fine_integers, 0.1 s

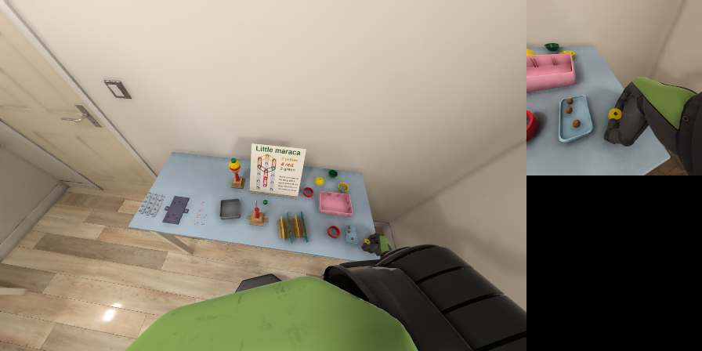R 236 -539 -4, 39 24 -89, 53 -85 0, 11, tips 18 28 106, 18 64 107, 6 43 69, -10 40 62. Base. Head -12 55. Camera 120 -14 863, 56 -12 -82, -21 -98 0
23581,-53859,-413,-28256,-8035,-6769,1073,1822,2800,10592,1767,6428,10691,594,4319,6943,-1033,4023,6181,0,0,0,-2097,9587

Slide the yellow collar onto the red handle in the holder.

23591,-53766,568,-28097,-8388,-6732,0,1723,3413,10377,1867,5625,10397,694,4319,6643,-1033,4123,5881,-1,0,0,-2105,9588
